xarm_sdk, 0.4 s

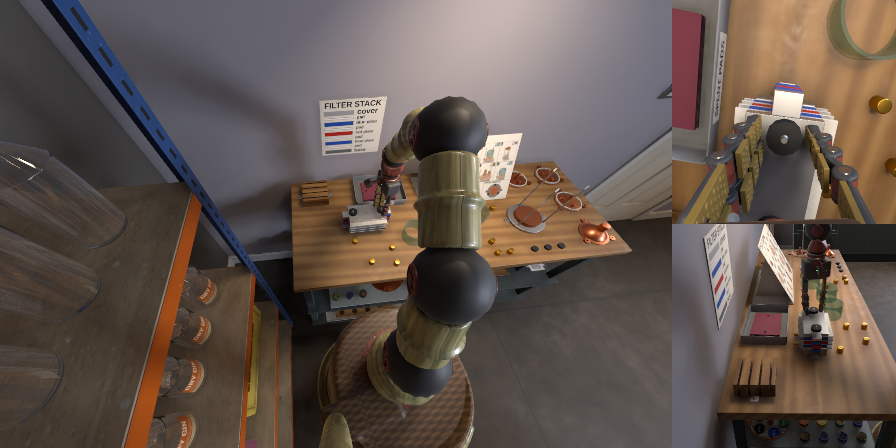R 569 -225 115, -1 1 -100, -100 4 1, 43. Base. Camera 45 165 928, 52 -19 -83, -34 -94 0
arm.set_servo_cartesian([568.6, -225.4, 115.2, 179.6, 0.3, -92.2])
arm.set_gripper_position(278)
base.move(0.0, 0.0, 0.0)

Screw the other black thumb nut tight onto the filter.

arm.set_servo_cartesian([568.4, -225.5, 115.2, 180.0, 0.2, -47.8])
